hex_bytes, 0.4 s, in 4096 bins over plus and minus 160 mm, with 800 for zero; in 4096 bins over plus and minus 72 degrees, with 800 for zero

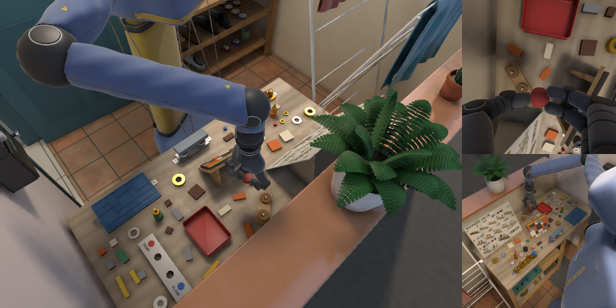R 60 851 460, 3 100 1, -73 2 68, 23, tips 0 -25 158, 15 21 160, -15 21 160. Base. Camera 1009, 0 84 55, 100 -1 0

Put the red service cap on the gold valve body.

2CFA6E7A67ED7F4432F19800800800800800800800800800800800800
